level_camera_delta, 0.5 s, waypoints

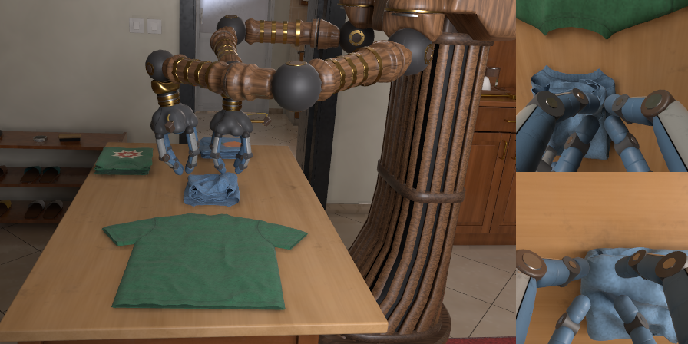R -61 515 1539, 0 100 0, -62 0 -79, 47, tips 0 -33 179, 33 0 179, 0 33 179, -33 0 179. L -183 470 1376, 21 98 2, -63 15 -76, 16, tips 0 18 179, 18 0 179, 0 -18 179, -17 0 179. Base. Camera 584, 2 33 94, 100 -5 0

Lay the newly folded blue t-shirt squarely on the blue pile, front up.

R499529504500503500501t500501500i499500500m500500500r501500500 L499500503500500500499t500500500i500500500m500499500r500500500 B500500500
